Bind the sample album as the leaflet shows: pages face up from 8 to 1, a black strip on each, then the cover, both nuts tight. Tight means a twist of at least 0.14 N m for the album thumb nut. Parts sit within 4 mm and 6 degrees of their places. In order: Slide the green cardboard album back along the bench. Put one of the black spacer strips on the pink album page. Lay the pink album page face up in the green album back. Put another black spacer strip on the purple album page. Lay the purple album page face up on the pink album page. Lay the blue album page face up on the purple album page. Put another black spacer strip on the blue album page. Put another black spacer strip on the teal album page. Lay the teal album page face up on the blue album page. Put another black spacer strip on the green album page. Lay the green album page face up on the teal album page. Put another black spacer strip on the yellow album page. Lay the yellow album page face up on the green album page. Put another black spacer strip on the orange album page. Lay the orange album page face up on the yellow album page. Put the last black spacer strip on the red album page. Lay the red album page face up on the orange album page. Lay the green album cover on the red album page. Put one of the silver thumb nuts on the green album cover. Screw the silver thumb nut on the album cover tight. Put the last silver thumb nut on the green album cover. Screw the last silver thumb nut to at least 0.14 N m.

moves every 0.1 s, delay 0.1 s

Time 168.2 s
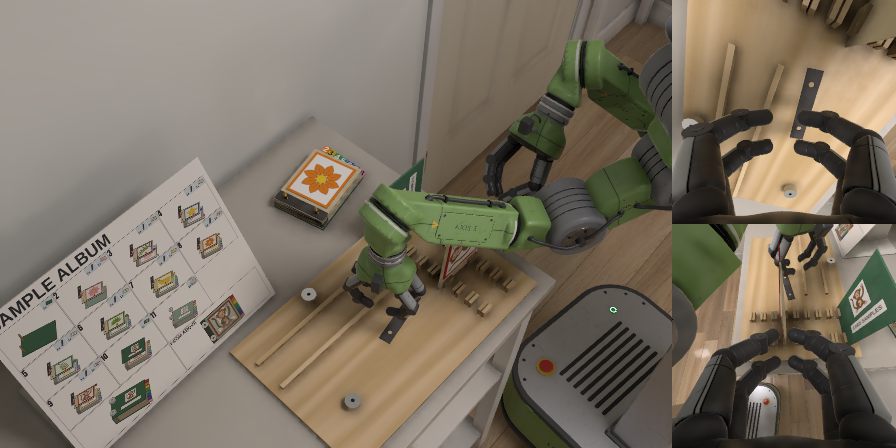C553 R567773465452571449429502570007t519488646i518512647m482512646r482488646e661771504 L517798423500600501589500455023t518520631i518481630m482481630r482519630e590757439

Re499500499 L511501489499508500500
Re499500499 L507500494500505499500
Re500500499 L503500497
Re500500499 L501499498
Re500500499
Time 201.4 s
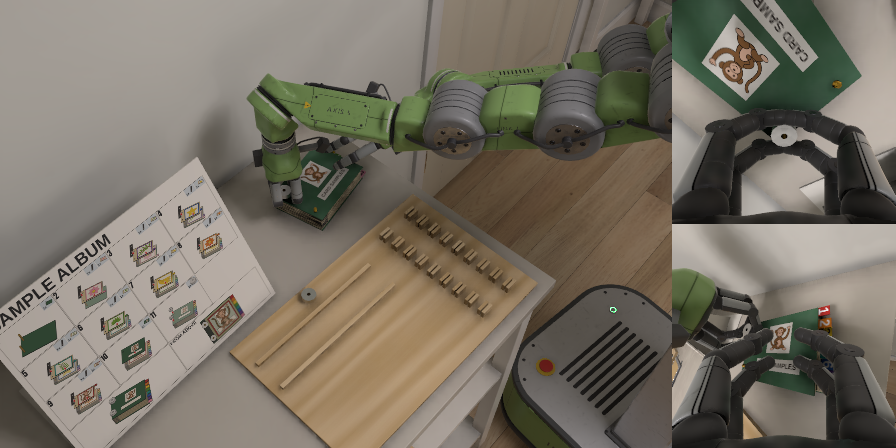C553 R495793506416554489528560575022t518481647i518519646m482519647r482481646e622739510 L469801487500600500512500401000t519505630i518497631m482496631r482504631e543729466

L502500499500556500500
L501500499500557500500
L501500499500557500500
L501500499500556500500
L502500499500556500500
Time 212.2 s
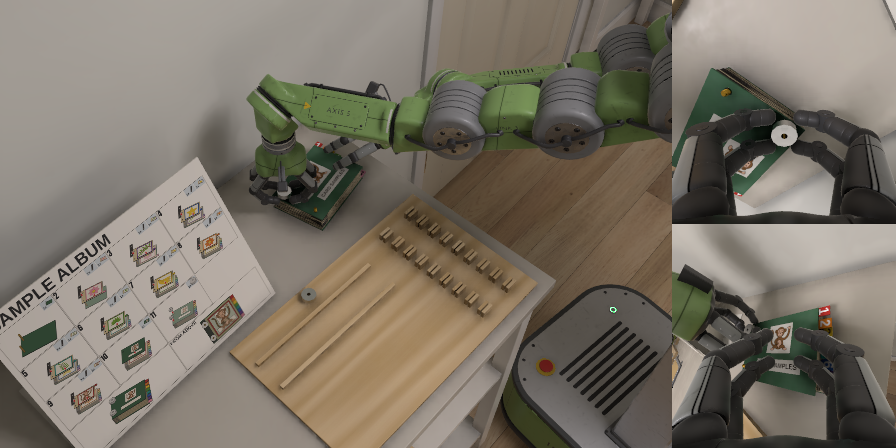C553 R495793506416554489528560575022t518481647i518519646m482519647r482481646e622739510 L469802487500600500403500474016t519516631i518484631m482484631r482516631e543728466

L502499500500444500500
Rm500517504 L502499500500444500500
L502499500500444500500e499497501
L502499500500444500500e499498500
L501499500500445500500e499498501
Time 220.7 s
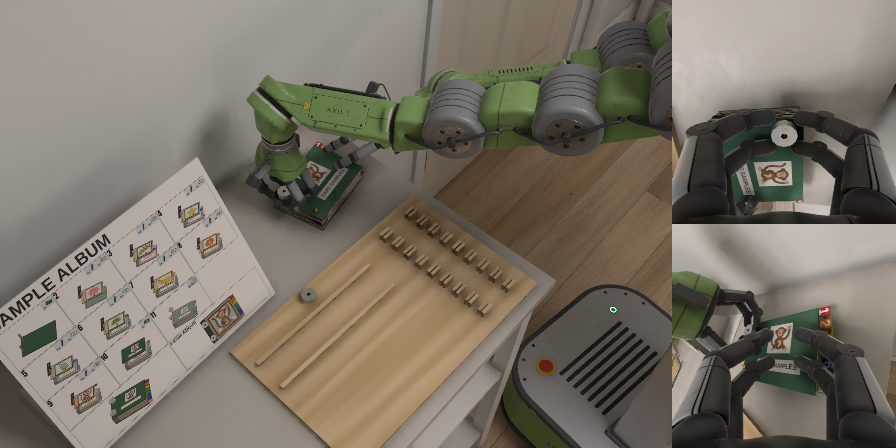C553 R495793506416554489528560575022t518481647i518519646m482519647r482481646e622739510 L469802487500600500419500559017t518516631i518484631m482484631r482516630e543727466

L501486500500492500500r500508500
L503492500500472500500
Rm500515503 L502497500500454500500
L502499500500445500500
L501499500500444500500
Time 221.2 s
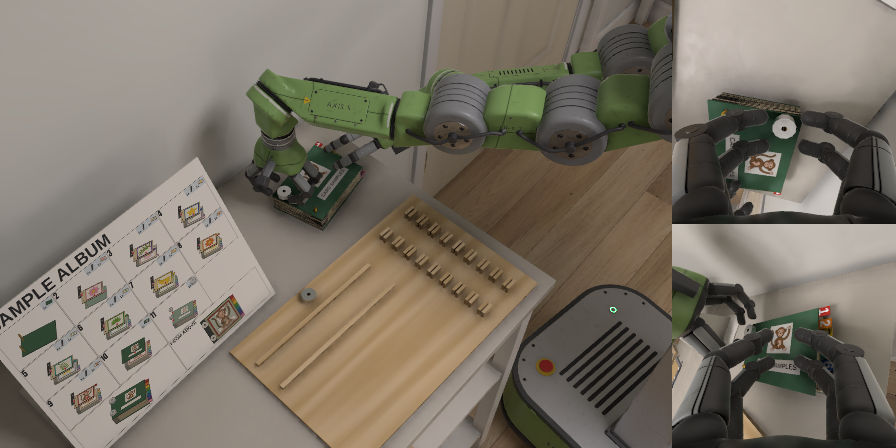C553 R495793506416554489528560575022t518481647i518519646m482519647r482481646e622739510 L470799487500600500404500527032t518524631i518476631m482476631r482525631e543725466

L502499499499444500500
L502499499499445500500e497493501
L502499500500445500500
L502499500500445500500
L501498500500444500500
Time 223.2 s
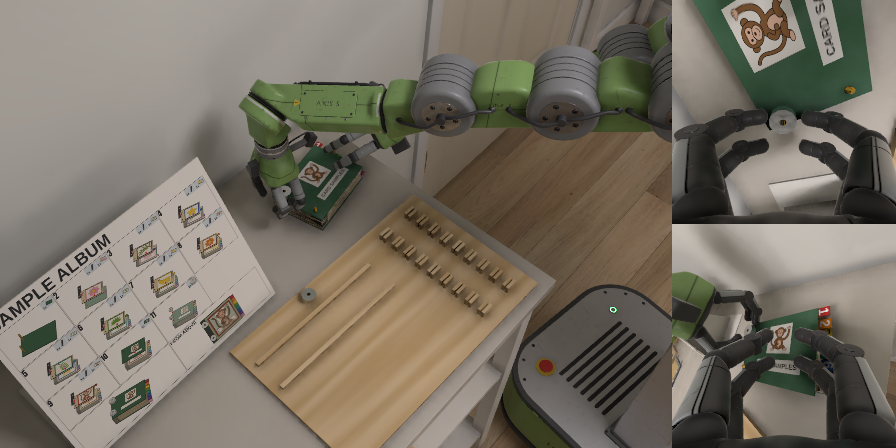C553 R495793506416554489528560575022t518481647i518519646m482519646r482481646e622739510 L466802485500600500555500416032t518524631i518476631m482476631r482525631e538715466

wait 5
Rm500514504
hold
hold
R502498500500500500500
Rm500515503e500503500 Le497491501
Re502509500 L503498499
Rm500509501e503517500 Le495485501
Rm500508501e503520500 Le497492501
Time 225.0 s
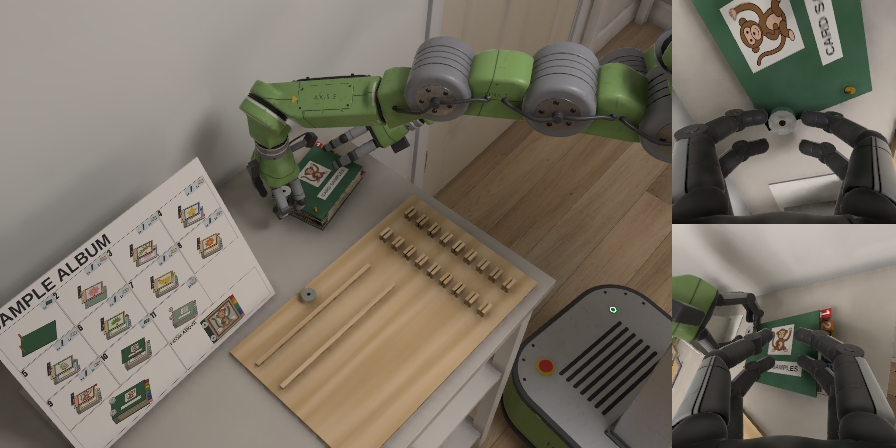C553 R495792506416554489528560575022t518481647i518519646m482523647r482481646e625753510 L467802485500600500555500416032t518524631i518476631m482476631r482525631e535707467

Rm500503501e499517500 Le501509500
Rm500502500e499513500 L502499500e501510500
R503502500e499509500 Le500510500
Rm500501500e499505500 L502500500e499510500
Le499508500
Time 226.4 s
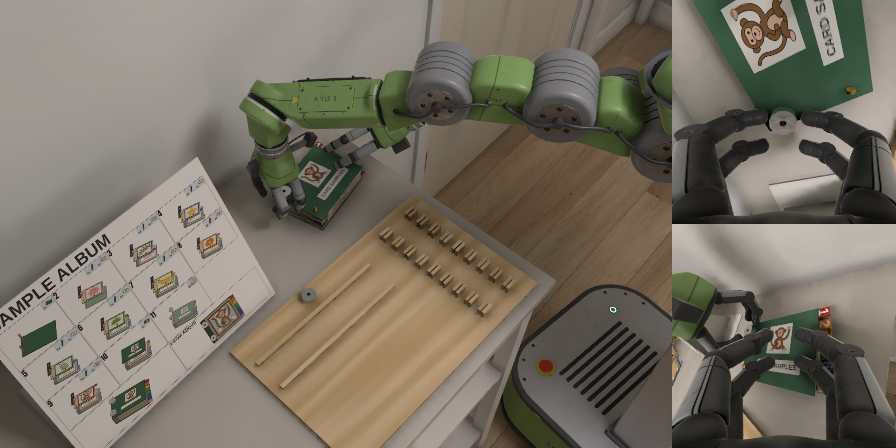C553 R495793506416554489528560575022t518481647i518519646m482519647r482481646e625762510 L466802485500600500554500416032t518524631i518476631m482476631r482525631e536709466

R502500500
Re499494500 Le499506500
Re498489500 Le499505500
Re498485500 Le499505500
Re498483500 Le499505500
Re497479500 L502500500e499506500
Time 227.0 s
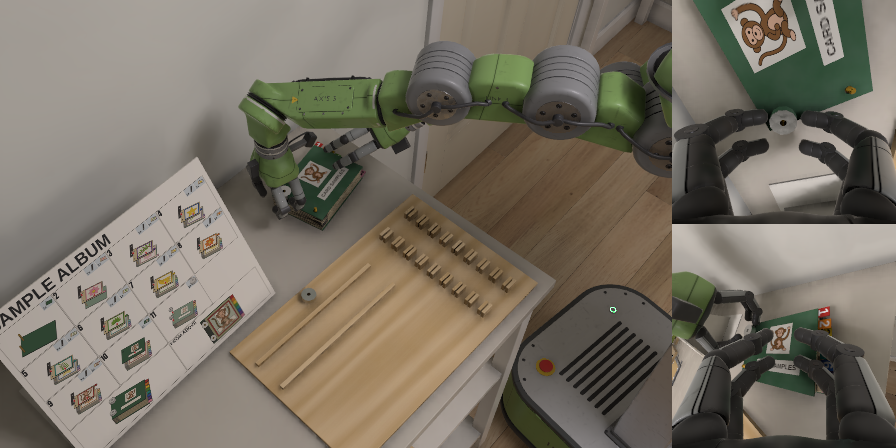C553 R495793506416554489528560575022t518481647i518519646m482519647r482481646e625758510 L466802485501600500554500416032t518524631i518476631m482476631r482525631e536709466

Re497476500 Le500507500
Re496475500 Le501508500
Re495475500 Le502509499
Re495476500 L503499499e503511499
Re495479500 Le503512499
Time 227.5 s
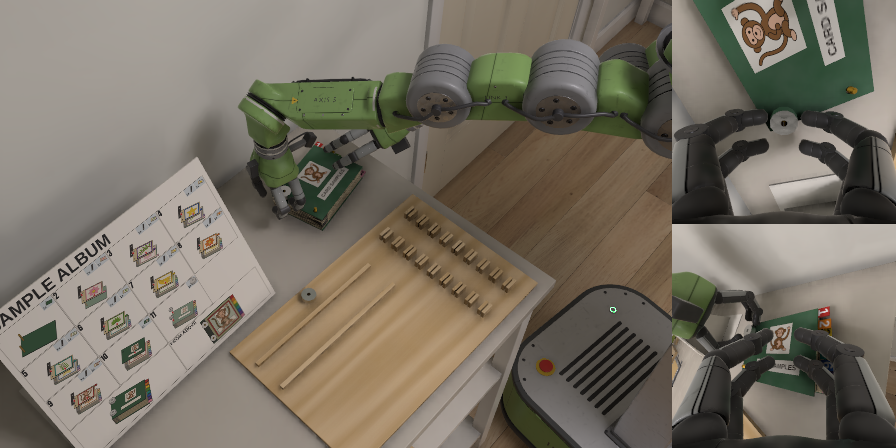C553 R495793506416554489528560575022t518481647i518519646m482519647r482481646e625749510 L466802485501600500554500416032t518524631i518476631m482476631r482525631e536711466

R502499499e495483500 L503498499e503511499
Re496488500
hold
R502499500
hold
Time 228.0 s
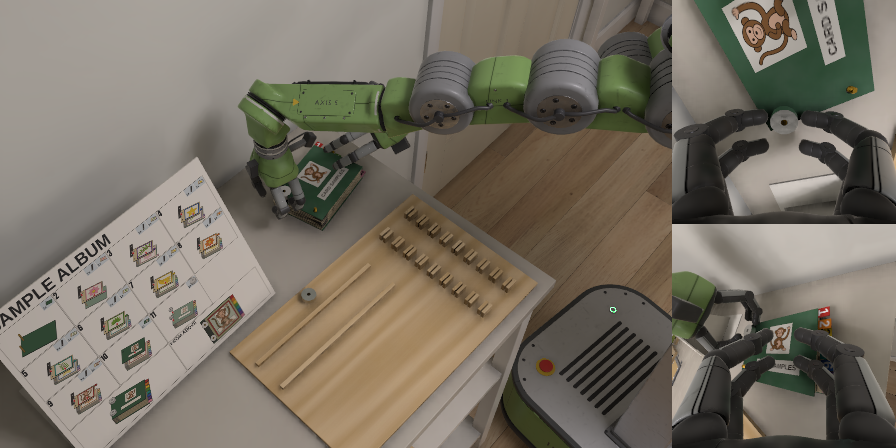C553 R495793506417554489528560575022t518481647i518519646m482519647r482481646e623743510 L466802485500600500554500416032t518524631i518476631m482476631r482525631e537714466

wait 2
Le502512499
Le504520499
Le506523499
Rm500503500 Le504518499
hold
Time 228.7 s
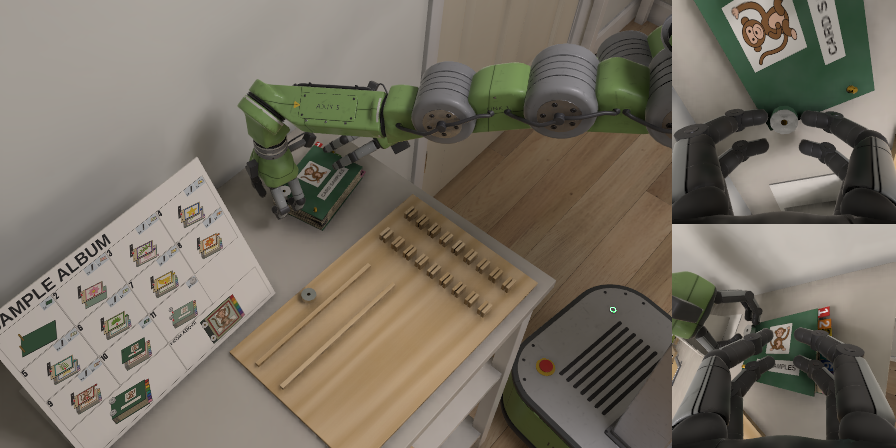C553 R495793506417554489528559575022t518481647i518519646m482519646r482481646e623742510 L466802485500600500555500416032t518524631i518476631m482476631r482525631e539720466

Rm500503501
hold
hold
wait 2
Rm500503501e499501500 Le501506500
R502498499e501508500 Le502514499
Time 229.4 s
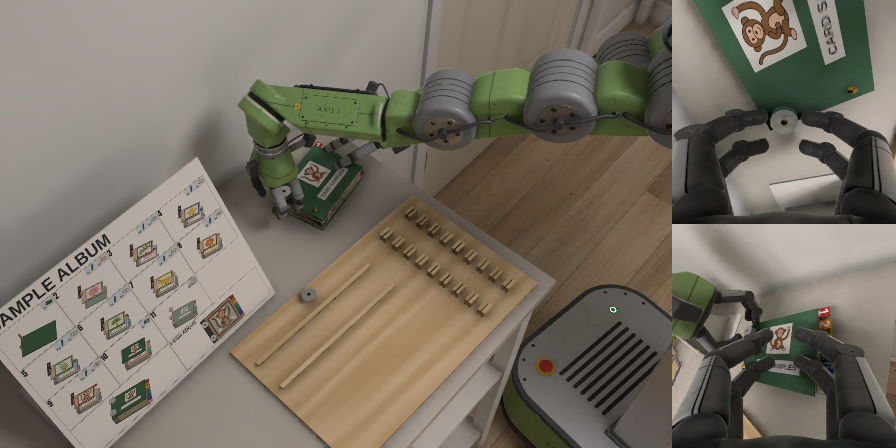C553 R495793506417554489528560575022t518481647i518519646m482519646r482481646e623742510 L466802485500600500554500416032t518524631i518476631m482476631r482525631e539722465

Re502515500 L504498499e503520499
R502498500e502518500 L503497500e502521499
Re501519500 Le501521500
Re500518500 Le500519500
R502499500e500516500 Le499516500
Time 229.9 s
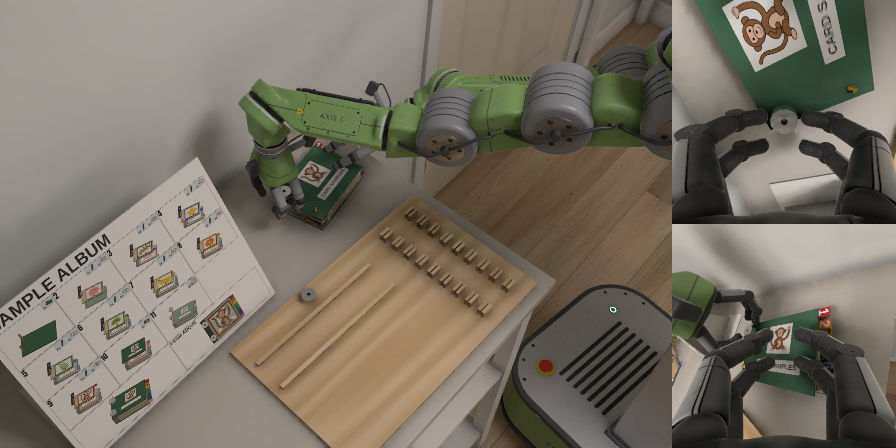C553 R495793506417554489528559575022t518481647i518519646m482519647r482481646e625751510 L466802485500600500554500416032t518524631i518476631m482476631r482525631e541733465

Re499512500 L503499499e499511500
Le498506500
hold
hold
hold
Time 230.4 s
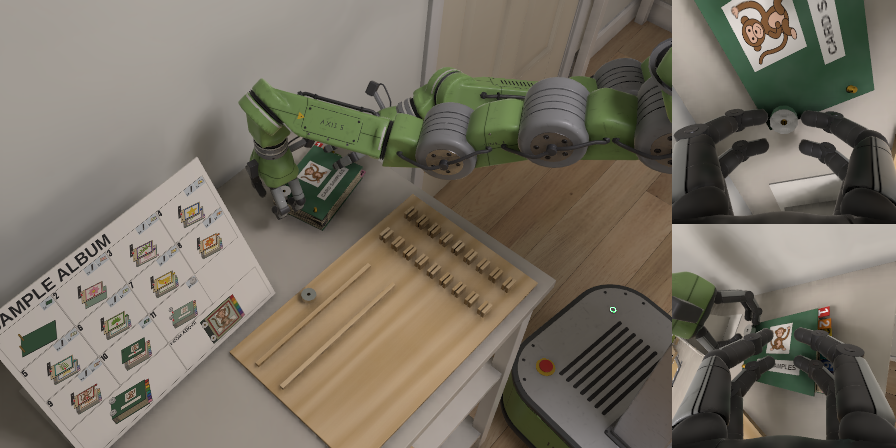C553 R495793506416554489528560575022t518481647i518519646m482519647r482481646e625757510 L466802485500600500555500416032t518524631i518476631m482476631r482525631e541739465

R502502500 L502499500500502500500
R502504500 L501499500500503500500t500496500i500503500m500503500r500497500
Lt500494500i500505500m500505500r500495500
Li500505500m500505500r500495500
Li500505500m500505500r500495500
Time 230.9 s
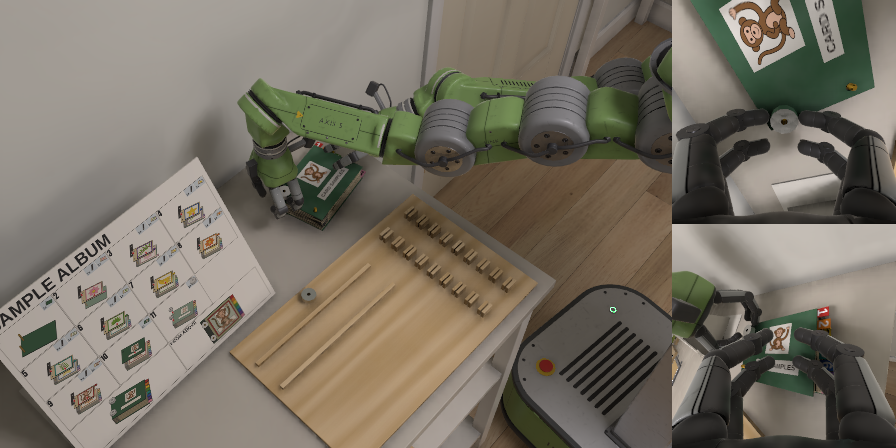C553 R495793506416554489528560575022t518481647i518519646m482517646r482481646e625757510 L466802485500600500552500415024t518520631i518479631m482479631r482522631e541738465

Rm500505501 Lt500503500i500505500m500505500r500495500
R502503499 Li500500499m500505499r500495500
Rm500506502 Li500499499m500505499r500495500
L502499499m500505500r500495500
Rm500507502 Lm500505500r500495500
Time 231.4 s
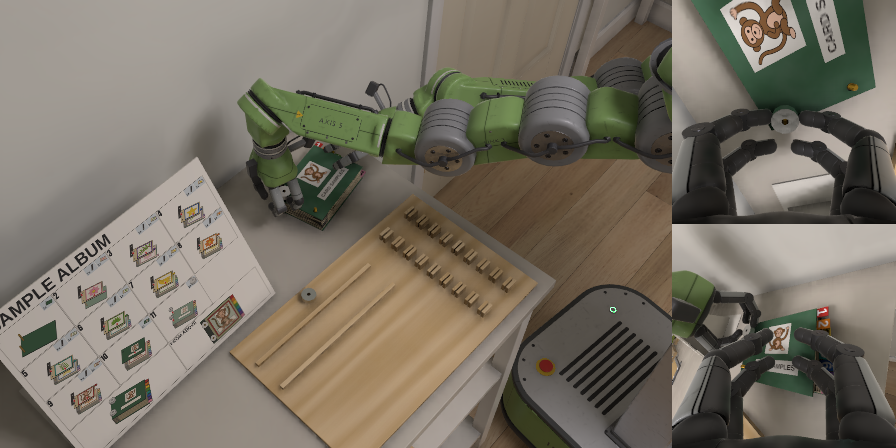C553 R495793506416554489528559575022t518481647i518519646m482517646r482481646e625757510 L466802485500600500552500415025t518522631i518481631m482486630r482515631e541738465

Lm500505500r500495500
Rm500507502 Lm500505500r500495500
Lm500505500r500495500
Rm500508502 Lm500504500r500495500
Lt500489496i500512495m500510494r500490494
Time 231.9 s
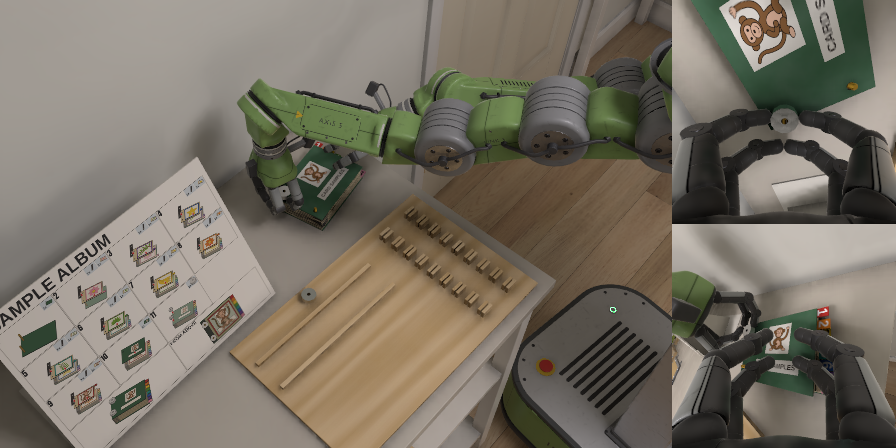C553 R495793506416554489528559575022t518481647i518519646m482517646r482481646e625757510 L466802485500600500552500415026t518522631i518480630m482493631r482508631e541737465

Lt500481490i500523487m500520484r500480484
Rm500509502 Lt500478487i500528481m500526477r500474477
R502503499 L502498500500503500500
Re498497500 L501498502500517500500t501481489i500529481m500525479e498498502
L500498504500533500500r500475479
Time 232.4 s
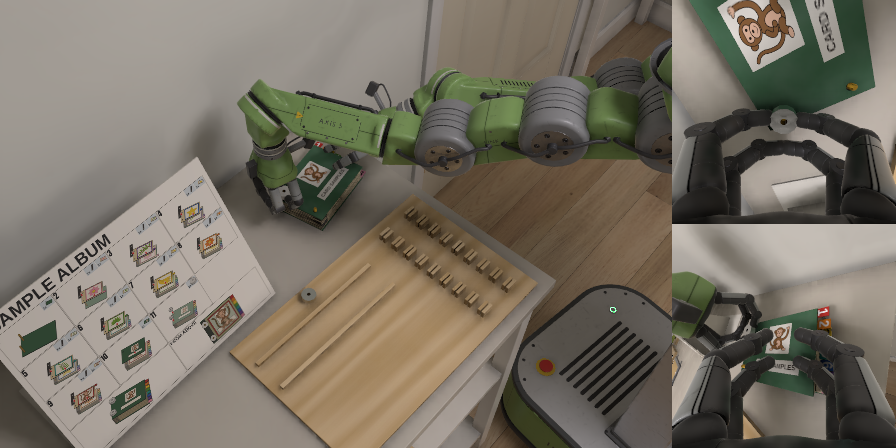C553 R495793506416554489528560575022t518481647i518519646m482518646r482481646e625757510 L466802485501600500551500414018t517516629i518482629m482495629r482505629e541737465

L501498506500542500500
L501498506500543500500
L502499506501543500500
Rm500509503 L504499506501544500500
L505499505500544501500
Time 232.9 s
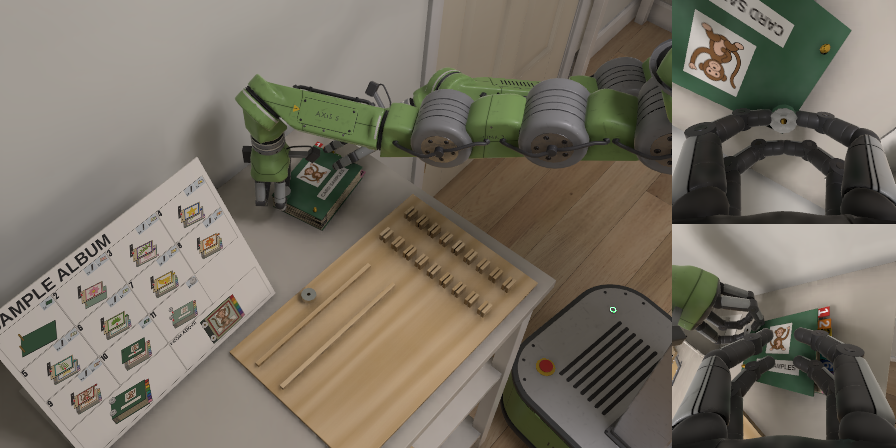C553 R495793506416554489528560575022t518481647i518519646m482518646r482481646e625757510 L465802488501600500486500401018t518516631i518482630m482495629r482505629e539734467

L506499505500543501500
L506499505500543500500
Rm500510502 L507499504500543500500
L508499503500543500500
L508499502501542500500
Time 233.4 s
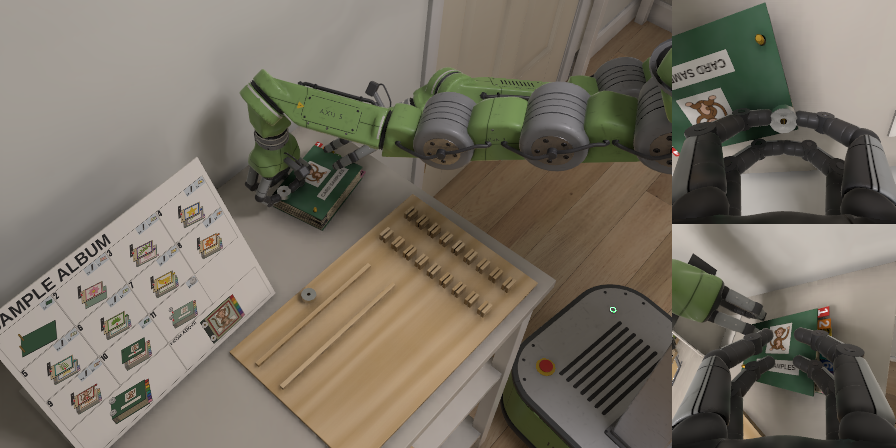C553 R495793506416554489528560575022t518481647i518519646m482518647r482481646e625757510 L467802490500600500421500439018t518516631i518482630m482495629r482505629e541738468

L507499501500534499500
Rm500511503 L506499500500525500500
L506499500500521500500
L505499500500520500500
L505499499500520500500
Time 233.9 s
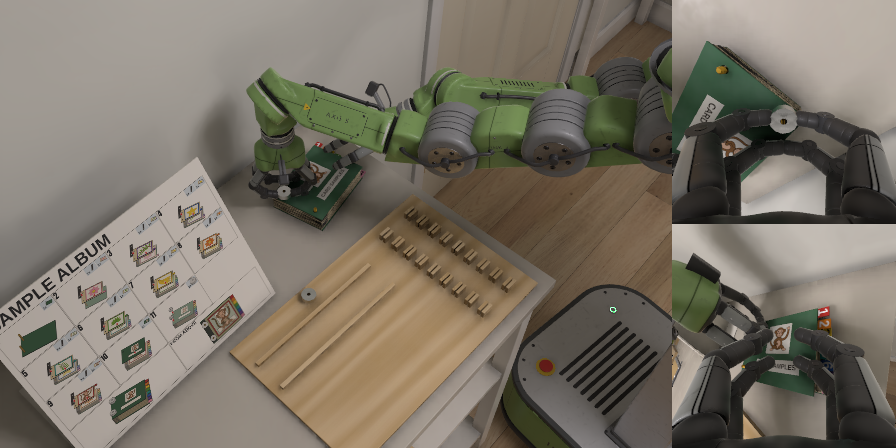C553 R495793506416554489528560575022t518481647i518519646m482518646r482481646e625757510 L469802491500600500400500492018t518516631i518482630m482495629r482505629e543743468

L505499499500520500500
L505499499500520500500
L505499499500519499500
L504499499500513499500
Rm500511503 Lt501485490i500523486m500520485r500480485
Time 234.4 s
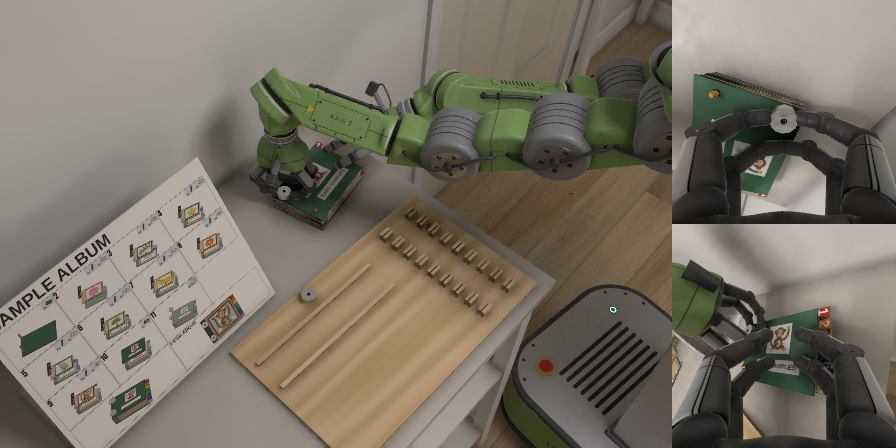C553 R495793506416554489528560575022t518481647i518519646m482519647r482481646e625757510 L470802491500600500404500528018t518516631i518482630m482495629r482505629e544745468

Lt500495497i500509497m500508496r500492496
Lt499500500i500501500m500500501r500500501
L502499499t499501500i500499500m500499500r500501500
Lt500501499m500499499r500501499
Rm500511502 Lt500501500i500499500m500498499r500502499
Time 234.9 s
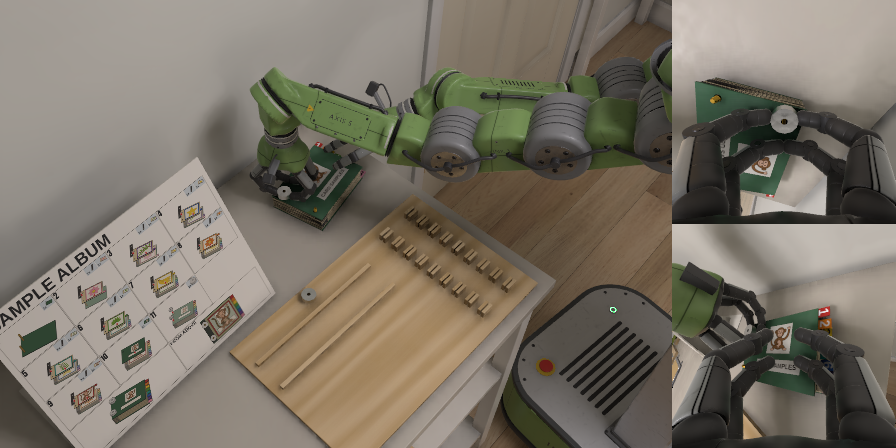C553 R495793506416553489528560575022t518481647i518519646m482519647r482481646e625757510 L471802491501600500405501530022t518519631i518481631m482494630r482507631e544745468

Lt500504500i500495499m500493499r500506499
Lt500510501i500489500m500483501r500516501
Li500491500r500515501
Li500497500
Li500502500
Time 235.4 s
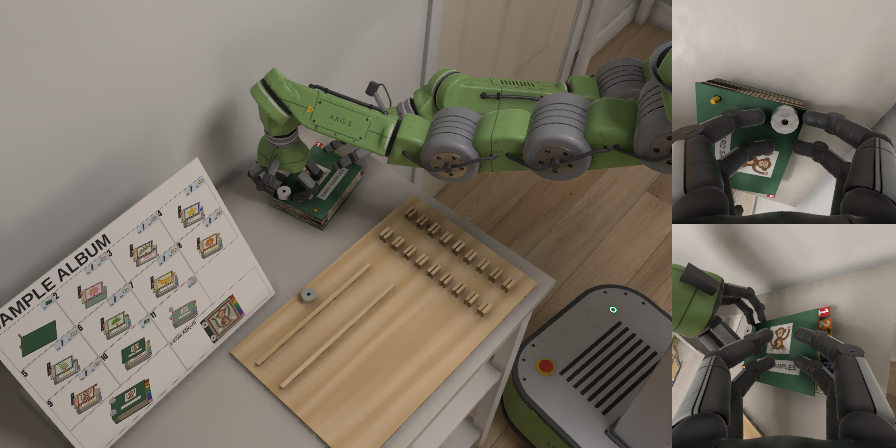C553 R495793506416553489528560575022t518481647i518519646m482519647r482481646e625757510 L471802491501600500405501531039t518527631i518472631m482480630r482520631e544745468

Lt501501500i500504500
Lt501498499m500499500
Lt500495499i500502500
hold
hold
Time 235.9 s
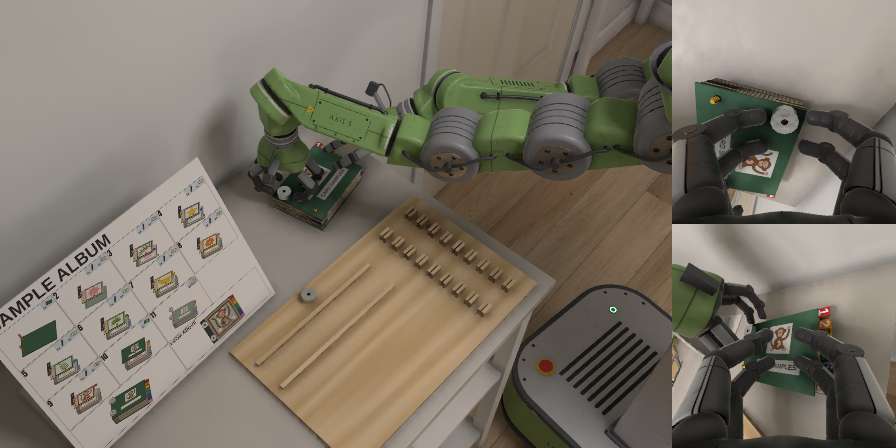C553 R495793506416553489528560575022t518481647i518519646m482519647r482481646e625757510 L471802491501600500405501531036t519527631i518475630m482476631r482524631e544745468

hold
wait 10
R502501500 L502496500
R503497500 L502492500
R505490502 L502485500
R509485506m500509502 L502480498500499501500t500498500i500503500m500503500r500497500
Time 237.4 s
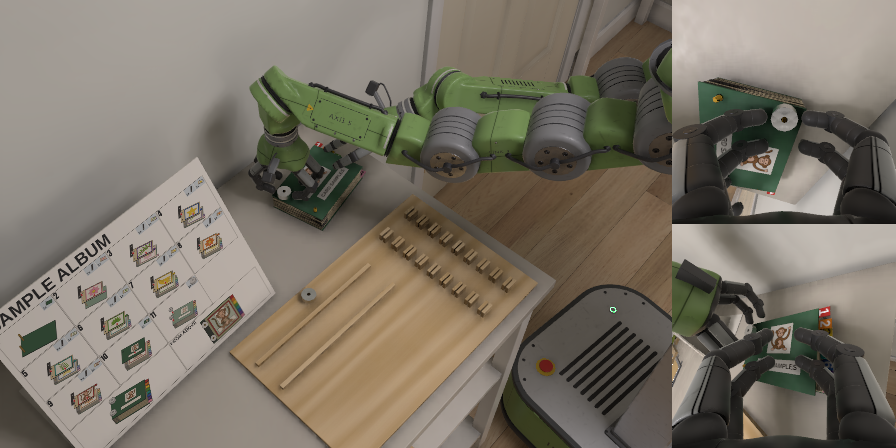C553 R495792506417554489528560575022t518481647i518519646m482523648r482481646e625757510 L471800491501600500405501531033t518525631i518475630m482476631r482524631e544745468

R518484514m500501500 L504481493500495501500t500496500i500505500m500505500r500495500
R525486519m500492498 L506485485500490500500t500496500
R520492514m500491498 L507493478500485499500t500501500i500501500m500501500r500499500
L507498473500482500500t500499499i500503499m500504499r500496499
R501498500 L507502471500481500500t500499500i500501500m500501500r500499500
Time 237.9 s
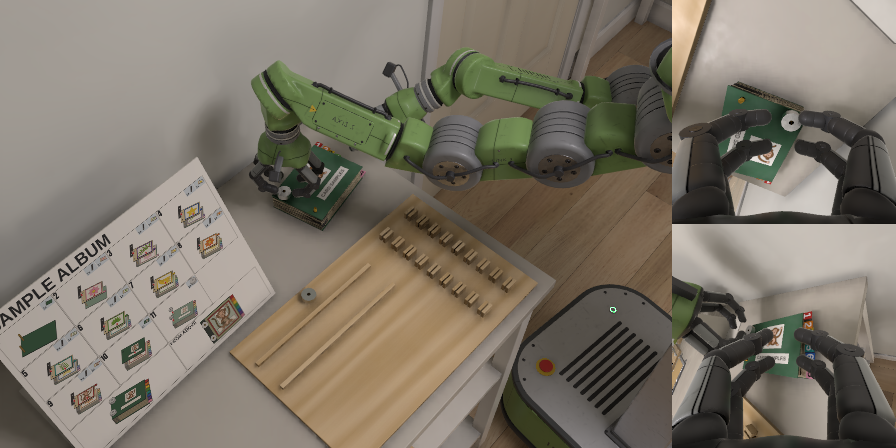C553 R503787512416554489528560575022t518481647i518519646m482521647r482481646e632764512 L472794485500600500401500515027t518522631i518479630m482480631r482520631e545747465

L507502471500481500500i500502499m500502499r500498499
Rm500499500 L507501472500480499500t500497499i500505498m500504498r500496498
L508501472500480499500t500499500i500500501m500499500r500501500
L508501472500481500500m500498501
L508501472500481500500
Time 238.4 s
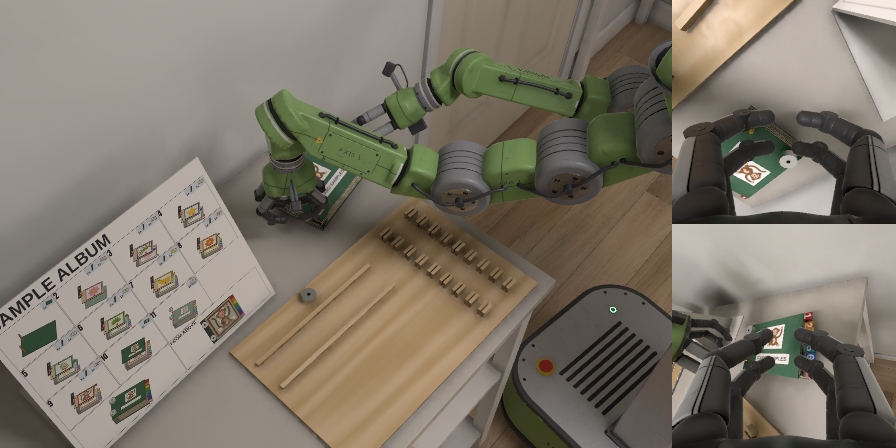C553 R503787512416554489528560575022t518481647i518519646m482519647r482481646e632764513 L475795468500600500403500477021t518519630i518482630m482482630r482518630e548755456

L507501472500481500500
L507501471500480500500i500499500
L508502472500480500500
L508501471500481500500
L507501472500481500500
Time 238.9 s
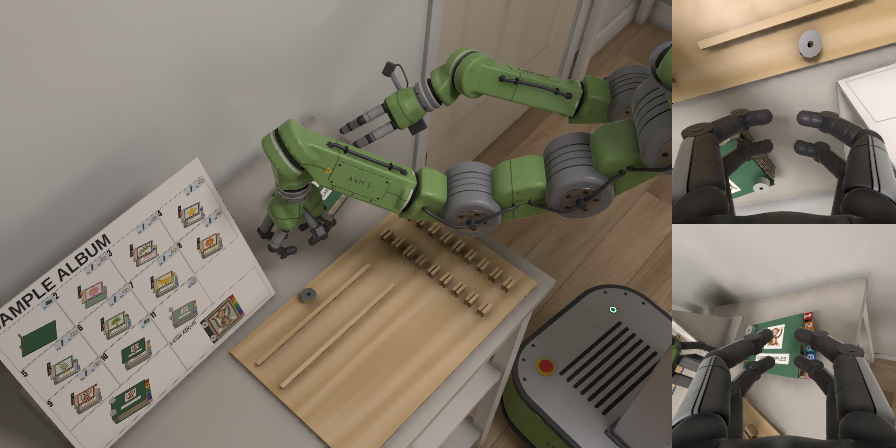C553 R503787512416554489528560575022t518481647i518519646m482519647r482481646e632764513 L477796455499600501415500447023t518520630i518481631m482481630r482519630e551758450

Re498497500 L507501472500481500500e502506487
L507501472500481500500e502506487
Re498503500 L507501473500482500500e501502492
L507501476500484499500e503500490
L506501480500486499500
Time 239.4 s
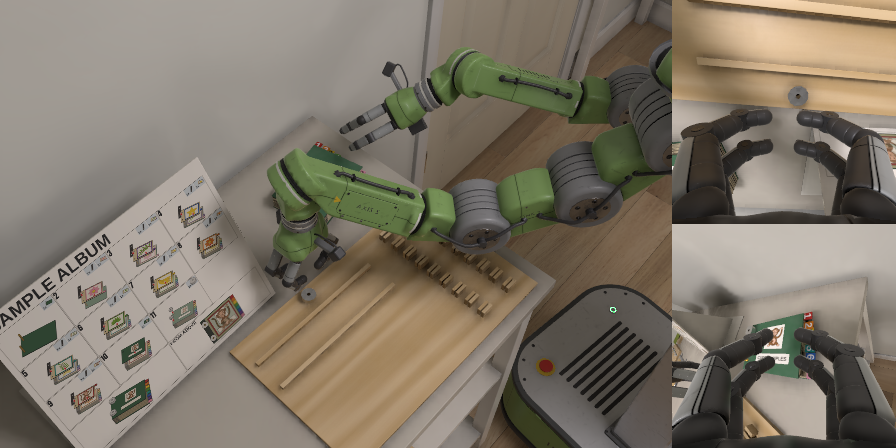C553 R503787512416554489528560575022t518481647i518519646m482519647r482481646e632764513 L480798441499600501437500422023t518520630i518480631m482481630r482519630e553761443

L504499485500489500500
L504500489499492500500
L503499494
L503498497500498500500
L502498499
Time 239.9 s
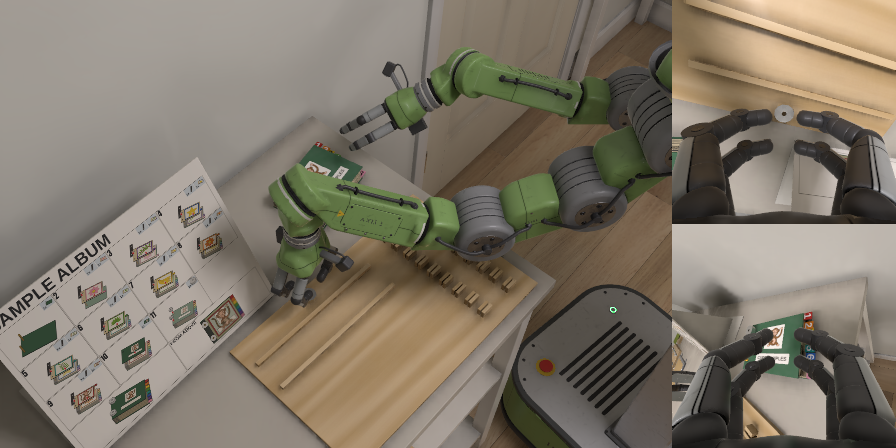C553 R503787512416554489528560575022t518481647i518519646m482519647r482481646e632765513 L481798435500600500449500414023t518520630i518480631m482481630r482519630e554761440

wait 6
L502498500
hold
hold
L503502500
L503507500
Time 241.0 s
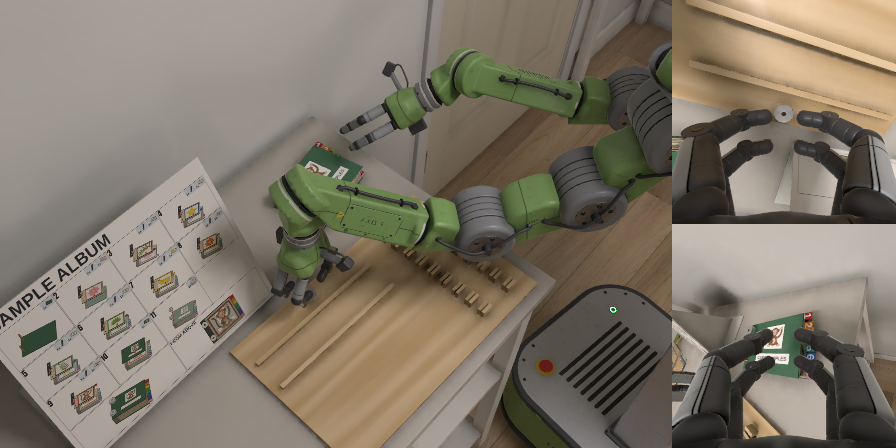C553 R503787512416554489528560575022t518481647i518519646m482519647r482481646e632765513 L481799435500600500450500414023t518520630i518480631m482481630r482519630e554761440

L503513500
L503517500
L503517500
L502513500
L502509500
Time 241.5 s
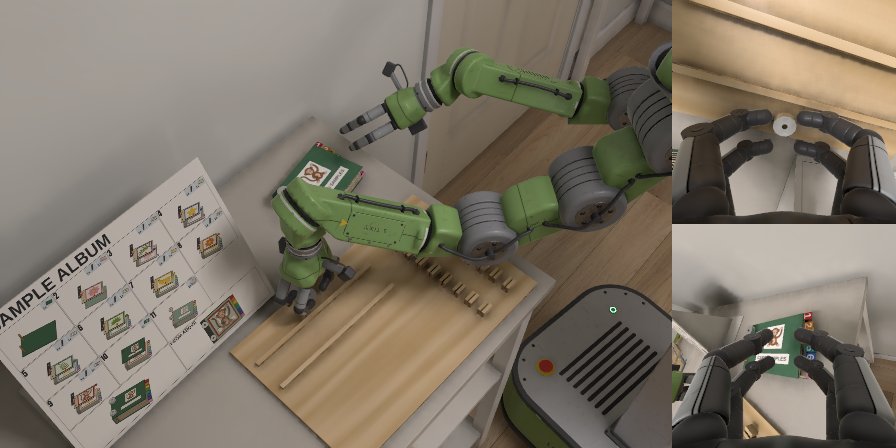C553 R503787512416554489528560575022t518481647i518519646m482519647r482481646e632765513 L482807435500600500450500414023t518520630i518480631m482481630r482519630e556765440

L502507500t500497500i500503500m500503500r500498501
L502504500t500495500i500505500m500505500r500496501
L502501500t500495500i500505500m500505500r500495500
Li500505500m500505500r500495500
L502500500t500497500i500505500m500505500r500495500
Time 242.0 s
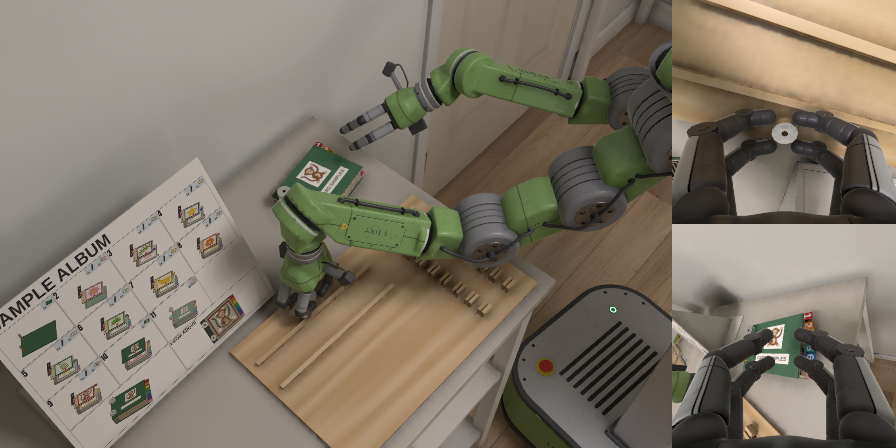C553 R503787512416554489528560575022t518481647i518519646m482519647r482481646e632765513 L482809435500600500450500414014t518515630i518485631m482485630r482515631e556766440

Lt500497500i500505500m500505500r500495500
Lt500497500i500505500m500505500r500495500
Lt500496500i500505500m500505500r500495500
Lt500496500i500505500m500505500r500495500
Lt500496500i500505500m500504500r500495500
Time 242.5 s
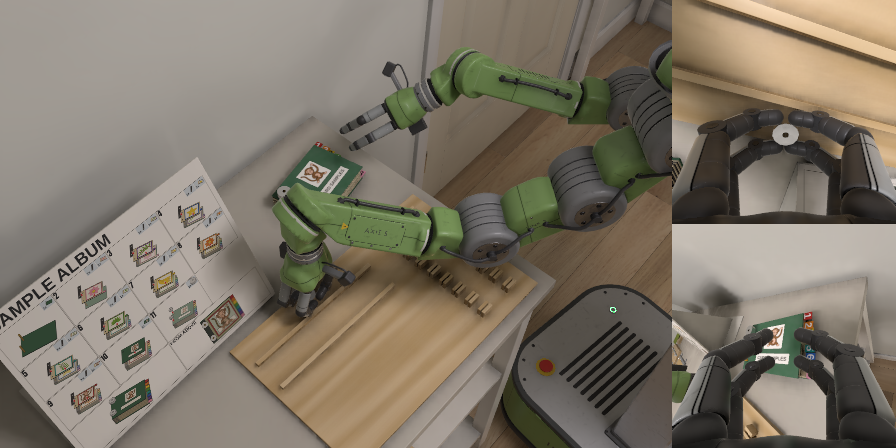C553 R503787512416554489528560575022t518481647i518519646m482519647r482481646e632765513 L482809435500600500449500414001t518510631i518493631m482493631r482508631e557766440

Lt500496500
R499500498500499500500 Lt500499499i500503498m500503498r500497498
R490504491500494500500 L502497500t500498497i500506495m500506495r500494495
R481508483500489500500 L502494500t500495497i500509495m500510495r500491494
R483510485500489500500 L501488500t500496498i500507496m500508496r500492495
